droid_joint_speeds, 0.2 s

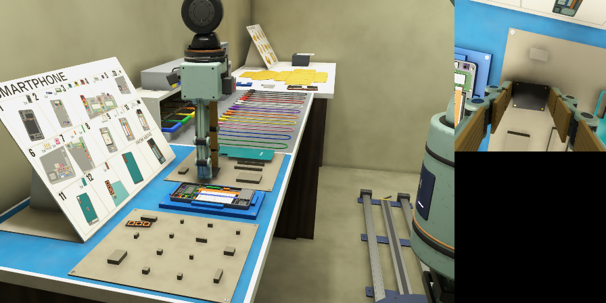R joints -14 37 122 0 21 10, 644 155 834, 0 0 -100, 8 -100 0, 60. Torso joints 78. Camera 363 976 1181, 26 -90 -35, -96 -27 -1

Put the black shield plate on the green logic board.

[0.00, 0.00, 0.00, 0.00, 0.00, 0.00, 0.73, 0.000]
